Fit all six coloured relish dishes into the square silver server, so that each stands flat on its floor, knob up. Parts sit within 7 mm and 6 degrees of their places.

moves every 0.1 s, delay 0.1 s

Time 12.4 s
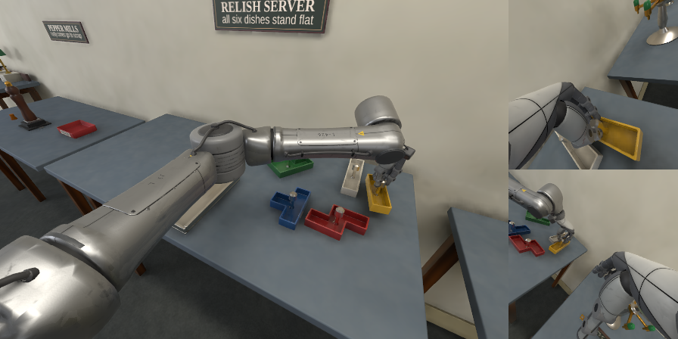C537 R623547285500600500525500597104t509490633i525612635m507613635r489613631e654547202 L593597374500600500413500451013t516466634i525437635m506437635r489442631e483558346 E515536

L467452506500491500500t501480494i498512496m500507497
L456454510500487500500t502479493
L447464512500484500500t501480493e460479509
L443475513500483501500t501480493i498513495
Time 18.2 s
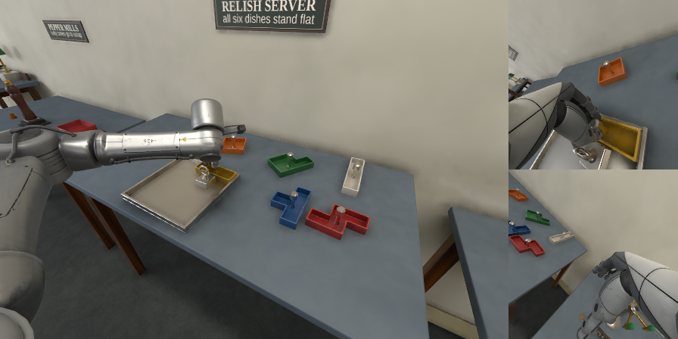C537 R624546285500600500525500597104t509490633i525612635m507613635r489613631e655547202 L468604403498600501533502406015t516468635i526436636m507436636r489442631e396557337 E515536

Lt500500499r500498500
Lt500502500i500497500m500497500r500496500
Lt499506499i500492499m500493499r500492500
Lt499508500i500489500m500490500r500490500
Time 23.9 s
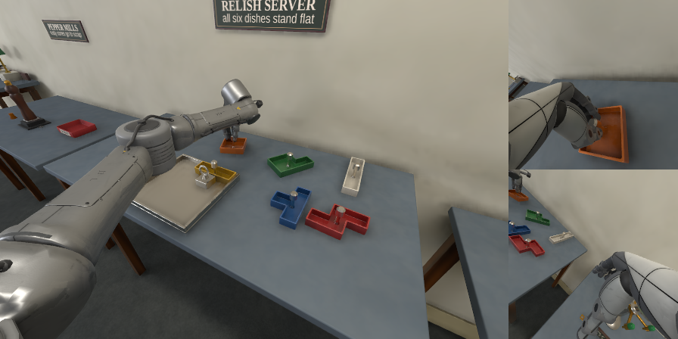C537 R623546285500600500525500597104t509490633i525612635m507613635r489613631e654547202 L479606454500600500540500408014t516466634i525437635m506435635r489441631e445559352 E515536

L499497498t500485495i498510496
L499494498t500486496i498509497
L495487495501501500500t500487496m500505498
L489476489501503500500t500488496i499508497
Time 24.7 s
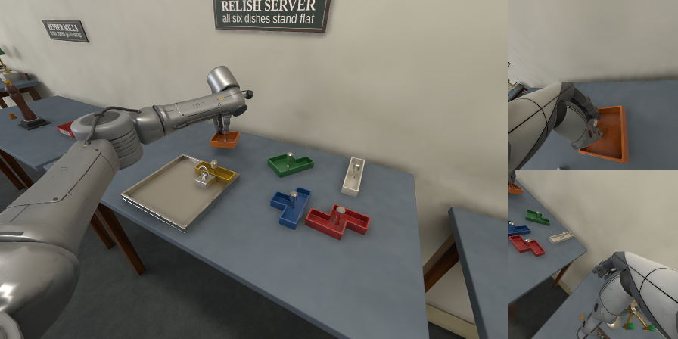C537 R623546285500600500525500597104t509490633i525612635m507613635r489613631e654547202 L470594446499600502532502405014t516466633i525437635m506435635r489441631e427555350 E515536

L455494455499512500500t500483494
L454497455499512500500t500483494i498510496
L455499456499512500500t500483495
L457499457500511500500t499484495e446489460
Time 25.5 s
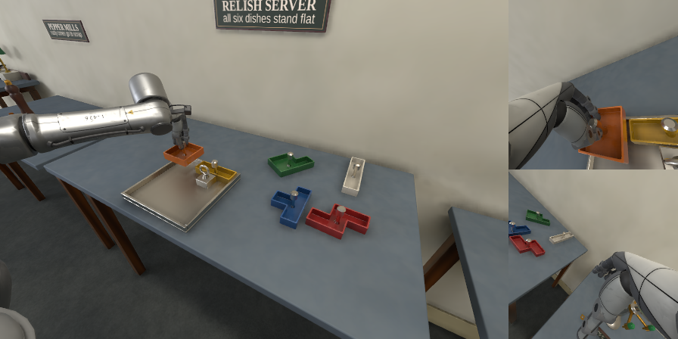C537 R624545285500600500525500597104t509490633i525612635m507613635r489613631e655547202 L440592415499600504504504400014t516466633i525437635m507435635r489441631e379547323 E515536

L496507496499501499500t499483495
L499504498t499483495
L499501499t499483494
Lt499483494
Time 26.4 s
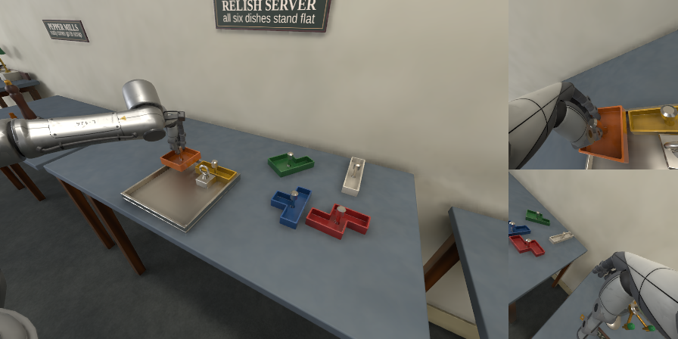C537 R624546285500600500525500597104t509490633i525612635m507613635r489613631e655546202 L437595412500600503502503400014t516466634i525437635m507435635r489441631e376547319 E515536

L501499499t499484495
Lt499484495
Lt499483495
Lt499483495
Lt498483495
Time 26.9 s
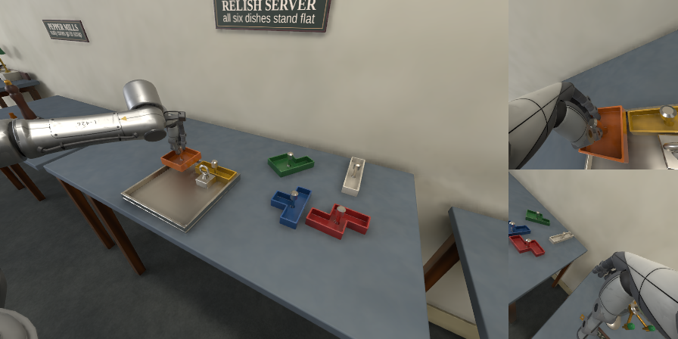C537 R624546285500600500525500597104t509490633i525612635m507613635r489613631e655546202 L437596412500600503502503400014t516466634i525437635m507435635r489441631e376547319 E515536

L500498499500500501500t498483494
L500500499499499502500t498483494
L501501499499498503500t498483494
L500503499t498484495
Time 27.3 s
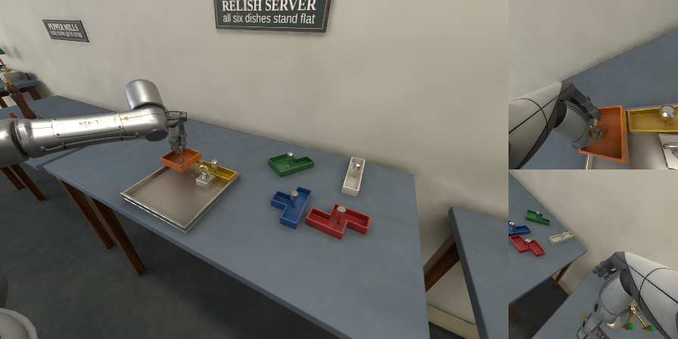C537 R624546285500600500525500597104t509490633i525612635m507613635r489613631e655546202 L437596412498600502502502400014t516466634i525437635m507435635r489441631e377547320 E515536

L500504499t498484495
L499504498t498484495
L500504499t498483495
L500504499t498483495
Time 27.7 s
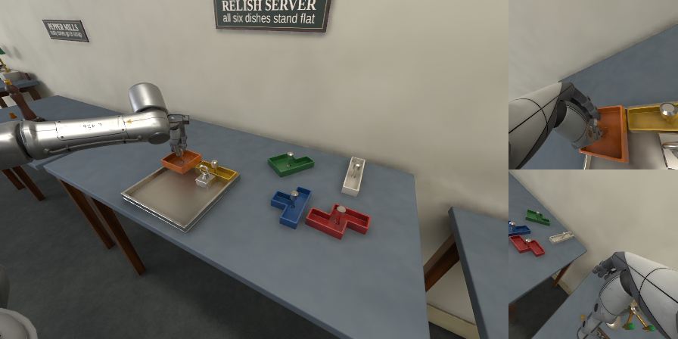C537 R624546285500600500525500597104t509490633i525612635m507613635r489613631e655546202 L437598412496600501503502400014t516466634i525437635m507435635r489441631e377548321 E515536

L500504499t498483495
L499503499t498483494
L499504499t498483494
L500504500t498483494
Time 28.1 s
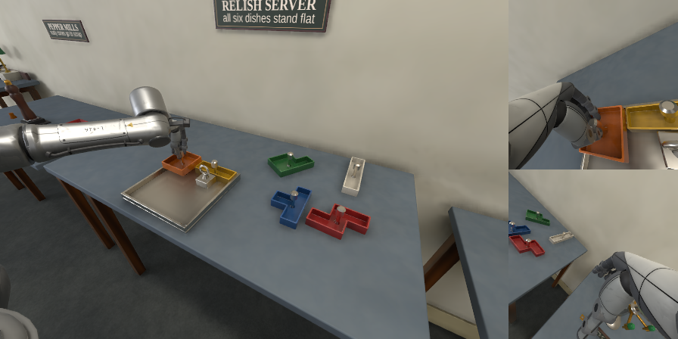C537 R624546285500600500525500597104t509490633i525612635m507613635r489613631e655546202 L437600412496600501503502400014t516466634i525437635m507435635r489441631e377549321 E515536

L500504501t498484494
L500504502t498484495
L499504502t498484495
L499503501t497484495
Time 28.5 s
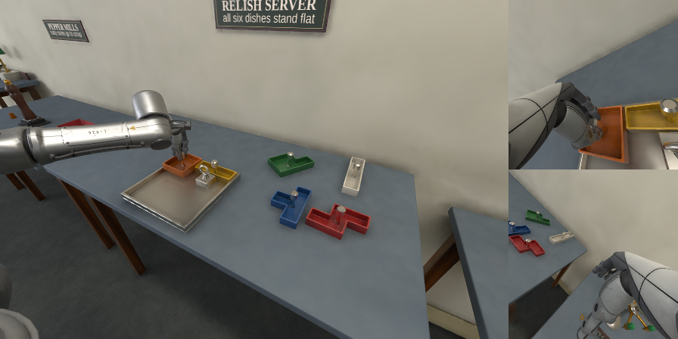C537 R624546285500600500525500597104t509490633i525612635m507613635r489613631e655546202 L438603413496600501503501400014t516466633i525437635m507435635r489441631e378550321 E515536

L500502499t497483495i498510497
L500501498t497483495
Lt497483495
Lt497483494
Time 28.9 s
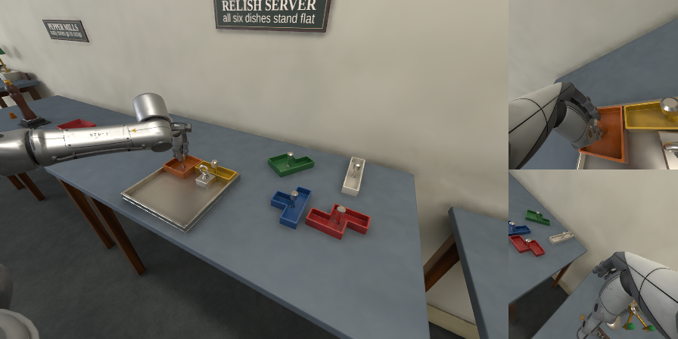C537 R624546285500600500525500597104t509490633i525612635m507613635r489613631e655546202 L438604413496600501503502400014t516466634i525437635m507435635r489441631e378551322 E515536

Lt497483494
Lt498487496i499508497m500505498
Lt499495499i499503499m500502499
Lt500501500i500499500m500499500
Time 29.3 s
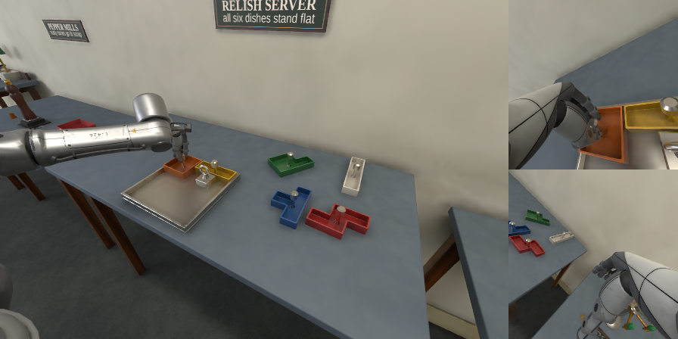C537 R624546285500600500525500597104t509490633i525612635m507613635r489613631e655546202 L437604413496600501503502400014t516466634i525437635m507435635r489441631e378551322 E515536

Lr500499500
Li500499500m500499500r500498500
L500498499t500501500i500499500r500498500
Lt500502500i500497500m500498500r500497500
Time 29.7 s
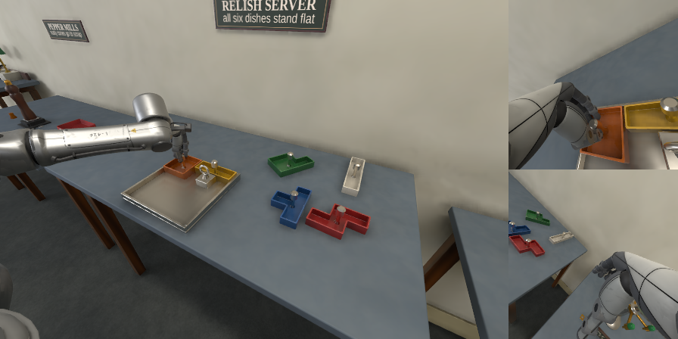C537 R624546285500600500525500597104t509490633i525612635m507613635r489613631e655546202 L437604413496600501503502400018t516468634i525435636m507433636r489440631e378551322 E515536

Lt499506500i500493500m500494500r500492500
Lt499509500i500489500m500491500r500488500
Lt499508500i500490500m500491500r500485500
L499496499t499504500
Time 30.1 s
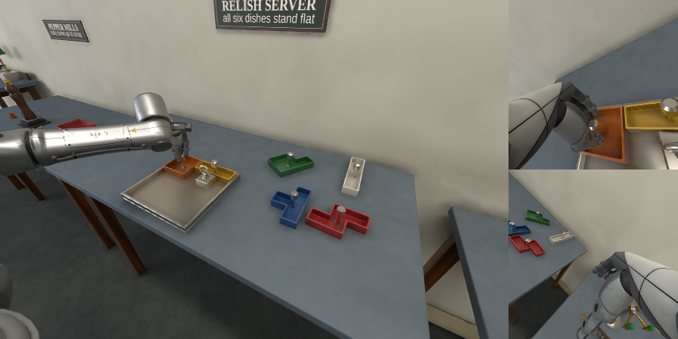C537 R624546285500600500525500597104t509490633i525612635m507613635r489613631e655546202 L438604413496600501503502400033t514475634i525426636m507425636r489429631e378551322 E515536

L499492499t500501500r500494500
L500480499
L503468499500499500500
L510462499500498500500
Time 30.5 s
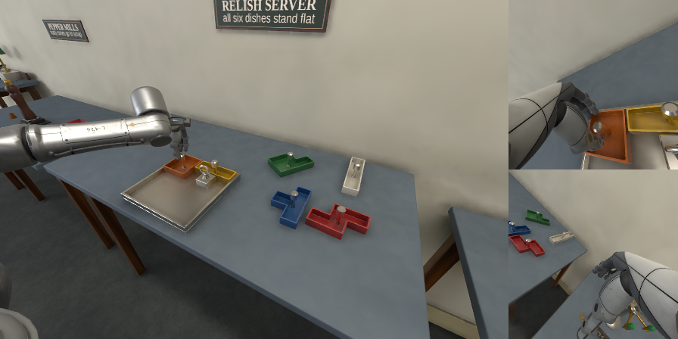C537 R624546285500600500525500597104t509490633i525612635m507613635r489613631e655546202 L438598413497600502504502400040t514478634i525422636m507422636r489421631e378550321 E515536

L519464500500497500500
L531475501499494500500
L543487502499492500500e534500530
L553496503500490500500e541502533
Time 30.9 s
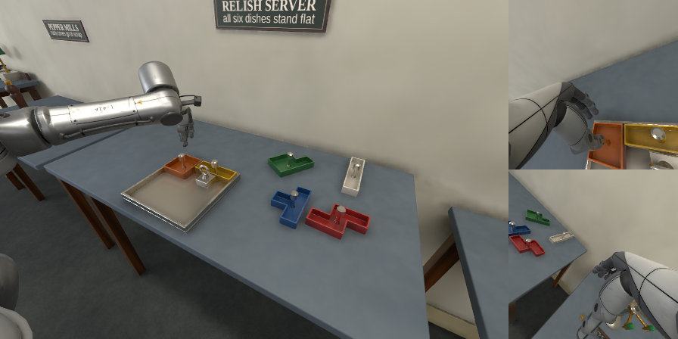C537 R624545285501600500525500597104t509490633i525612635m507613635r489613631e655546203 L445587414497600501509501400040t514478634i525422636m507422636r489421631e383546327 E515536

L558499503500489500500
L559499502500489499500
L558499502500489499500
L558499502501489499500
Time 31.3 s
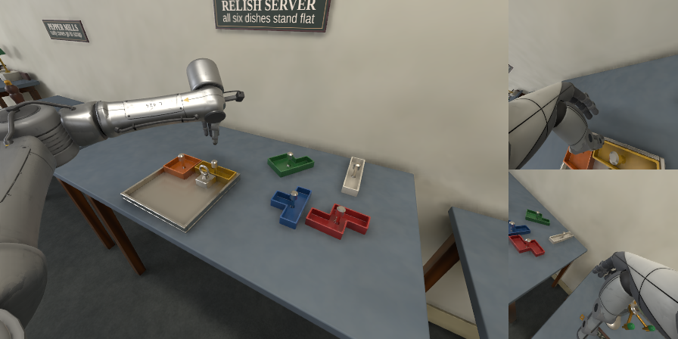C537 R624546285501600500525500597104t509490633i525612635m507613635r489613631e655546202 L468586415497600500524500403040t514478634i525422636m507422636r489421631e401548340 E515536

L559500502501489500500
L558502502500489500500e562501518
L558505503500489499500e565499514
L558508503501490499500
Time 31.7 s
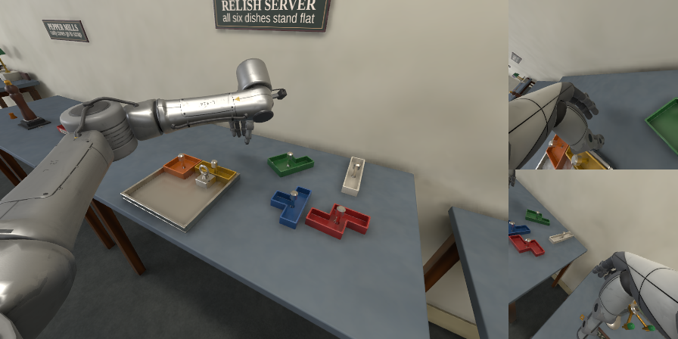C537 R623545285501600500525500597104t509490633i525612635m507613635r489613631e654546202 L496586417498600499541500409040t514478634i525422636m507422636r489421631e426549350 E515536

L558512502501490499500
L556517502501489499500
L553518502501490499500
L544516501501492499500
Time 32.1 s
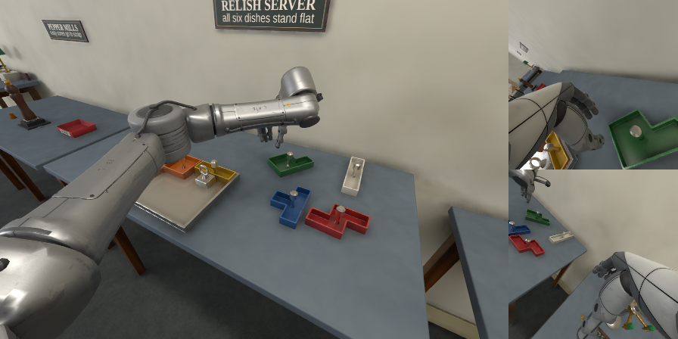C537 R623546285501600500525500597104t509490633i525612635m507613635r489613631e654546202 L521592419499600500555500417039t514477634i525422636m507422636r489421631e454551352 E515536

L533513501501494499500
L519508501501496500500
L509504500501498500500
hold
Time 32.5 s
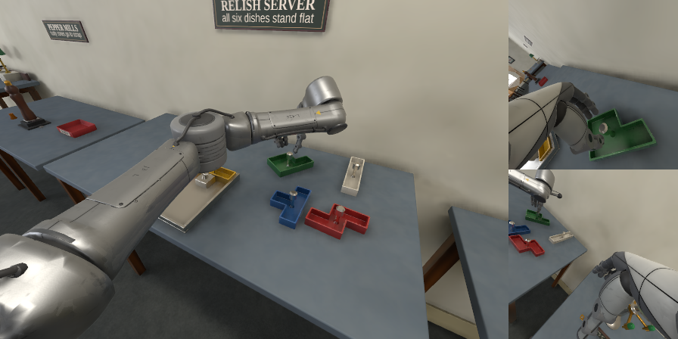C537 R623546285500600500525500597104t509490633i525612635m507613635r489613631e654546202 L533597419499600500562500421040t514478634i525422636m507422636r489421631e474554349 E515536

L500500499
hold
hold
hold
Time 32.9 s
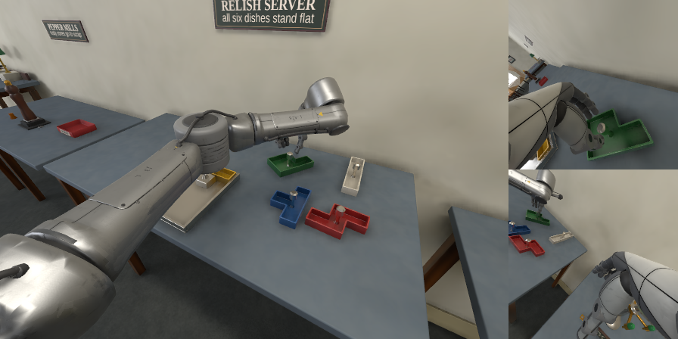C537 R623545285500600500525500597104t509490633i525612635m507613635r489613631e654546202 L534597420499600500562501421040t514477634i525422636m507422636r489421631e475555348 E515536

L498499499
L497499499
L497499499
L497499499
hold
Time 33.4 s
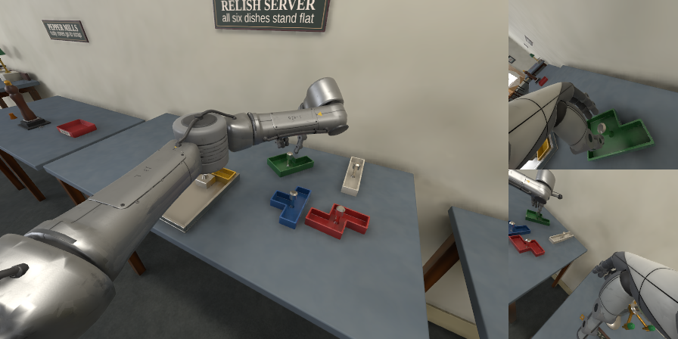C537 R623546285500600500525500597104t509490633i525612635m507613635r489613631e654546202 L534597420500600501562501421040t514478634i525422636m507422636r489421631e475555349 E515536

hold
hold
L499503499t501497501i500504500m500504500r500503500e505499500
L499508499t501495501i500506500m500506500r500505500
L499514499t501495500i500506500r500505500
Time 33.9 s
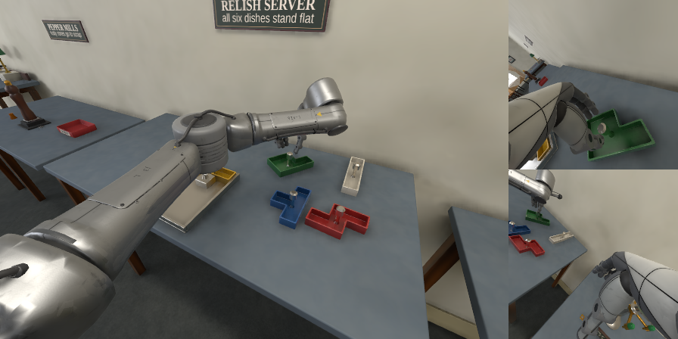C537 R623546285500600500525500597104t509490633i525612635m507613635r489613631e654546202 L534598420499600500562501421038t514477634i525423636m507422636r489422631e475555349 E515536

L499517499t501494500i500506500m500506500r500505500
L499515499t501494500i500506500m500506500r500505500
L498511499i500506500m500506500r500505500
L498506499t501495500i500506500m500506500r500505500
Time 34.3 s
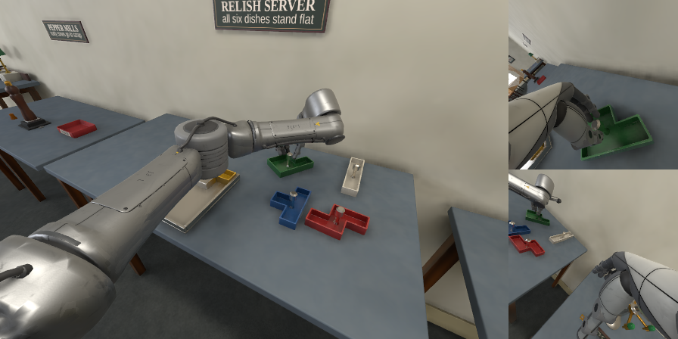C537 R623546285500600500525500597104t509490633i525612635m507613635r489613631e654547202 L534605420499600500562501421023t515470635i525431636m507431636r489429631e475559349 E515536

L498501499500500499500t501495500i500506500m500506500r500505500
Lt500499500i500502500m500506500r500505500
L499499499t501489496i499506497m500503498r500507500
Lt502477492i498511495m500504497r500506500
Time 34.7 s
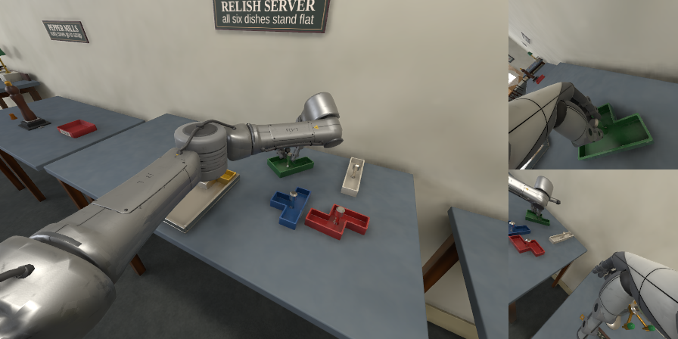C537 R623546285500600500525500597104t509490633i525612635m507613635r489613631e654547202 L534607420500600500562500421016t515468635i526436636m507436636r489435631e474560349 E515536

L499499499t504469488i497515494m499507496
Lt503472489i497516494m499508496
Lt503472489i497517494m499509496r500501500
Lt503473489m500509496
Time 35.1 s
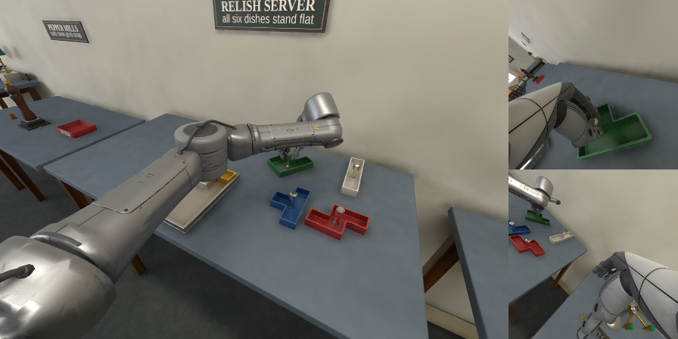C537 R623546285500600500525500597104t509490633i525612635m507613635r489613631e654547202 L534607420500600500562500421013t516464634i525436636m506436635r489441631e474560349 E515536

Lt502473489
Lt502476491i498516494m500508496
L498495499t501480493i498514495m500507497
L497490498500501500500t501481493i498513495
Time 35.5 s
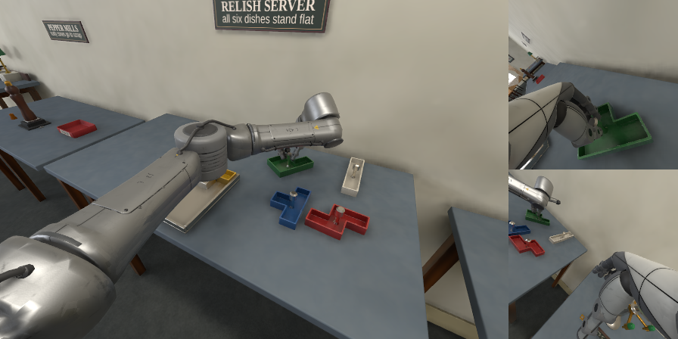C537 R623546285500600500525500597104t509490633i525612635m507613635r489613631e654547202 L534607420500600500562500421013t516465634i526436636m506436635r489441631e474560349 E515536

L492477497500504500500t501482494
L485465495500509500500t501482494i498512495m500506497e475481507
L473455493500516500500t501481494e453475509
L463453490500522500500t501480493i497513495m500507497
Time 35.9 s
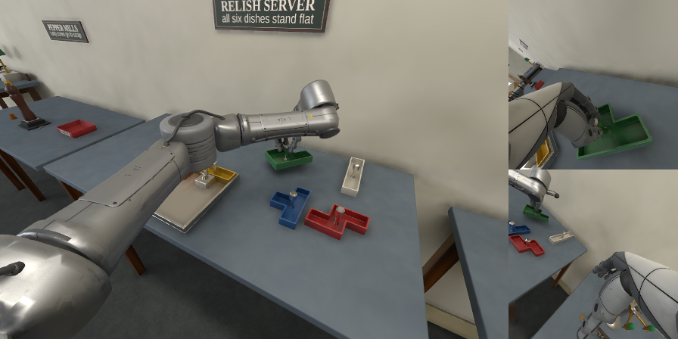C537 R623546285500600500525500597104t509490633i525612635m507613635r489613631e654547202 L531599419500600501557501418013t516465634i526436636m506436635r489441631e468555350 E515536

L455460488500528500500t501480493
L450471486500531500500t501480493
L448484485499532500500t501480494i498513496
L449493485499533500500t501480494
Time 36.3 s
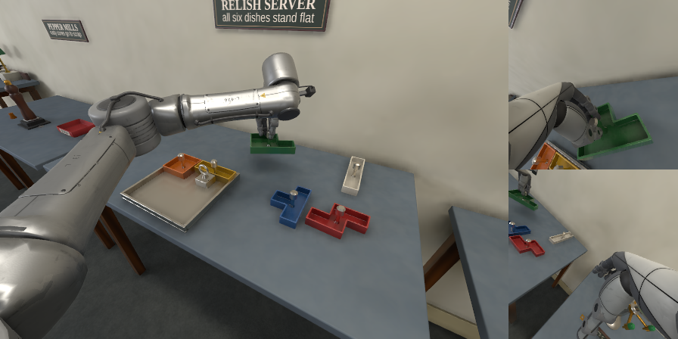C537 R623545285500600500525500597104t509490633i525612635m507613635r489613631e654546202 L512581413500600502517502401013t516465634i525436635m507436635r489441631e438547352 E515536

L449498486499533500500t501481493e427499479
L448499486499533499500t501481493
L448499486500532499500t501481493
L448499486500533499500t501481493
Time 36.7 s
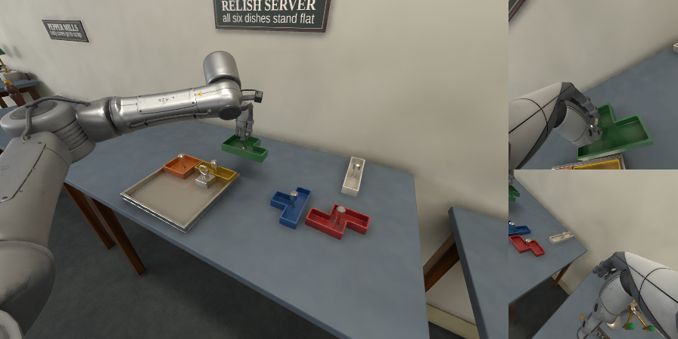C537 R623546285500600500525500597104t509490633i525612635m507613635r489613631e655547202 L491581407500600501470501405013t516465634i525436636m507435635r489441631e408547343 E515536

L448499486500533500500t501481494
L448499486499533500500t501481494
L449499486499533499500t501481494
L449499486499533499500t501481493
